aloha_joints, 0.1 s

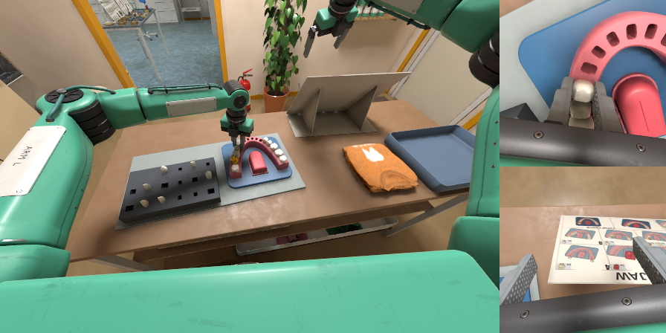R joints 116 31 -108 58 -82 77 11, 821 -308 341, 42 -4 -91, 23 -96 15, 110. L joints 92 16 -98 85 92 -82 46, 622 9 74, 1 0 -100, -38 -92 0, 22. Torso joints 522. Base. Camera 132 -6 546, 62 -4 -78, -6 -100 0
[1.600, 0.286, -1.707, 1.479, 1.599, -1.437, 0.795, 0.20, 2.029, 0.539, -1.888, 1.021, -1.432, 1.336, 0.194, 1.00, 0.522, 0.000, 0.000, 0.000]

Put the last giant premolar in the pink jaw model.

[1.600, 0.286, -1.707, 1.477, 1.600, -1.439, 0.794, 0.33, 2.030, 0.539, -1.888, 1.021, -1.432, 1.336, 0.194, 1.00, 0.522, 0.000, 0.000, 0.000]
